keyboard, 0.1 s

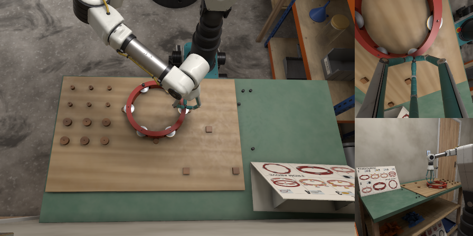R 86 944 388, 0 100 1, 84 0 54, 9, tips 0 -9 199, 9 6 200, -11 6 199. Base. Camera 1020, 5 94 33, 100 -6 0

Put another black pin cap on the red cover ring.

> a1 f2 x9
